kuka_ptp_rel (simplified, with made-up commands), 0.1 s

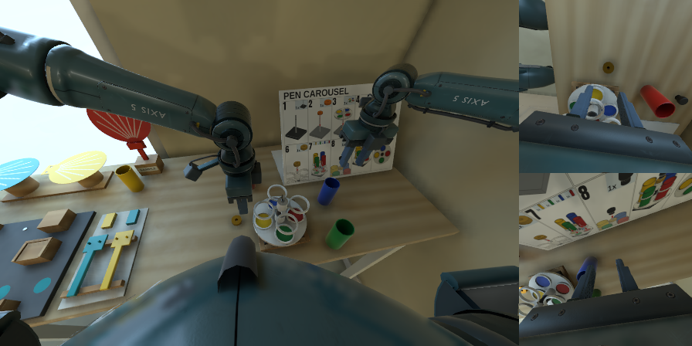R joints 107 61 -107 106 -83 85 -137, 444 -298 135, 1 1 -100, 1 -100 -1, 38. L joints 114 15 -113 113 -75 66 0, 354 13 113, 1 -1 -100, 100 1 1, 45. Torso joints 324. Base. Head -5 47. Camera 109 -7 471, 68 -6 -73, -9 -100 0

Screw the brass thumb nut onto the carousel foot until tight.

L: PTP_REL {A1 -1.05, A2 0.39, A3 -1.48, A4 0.57, A5 -2.01, A6 -1.36, A7 1.62}
L: GRIP(47.5)
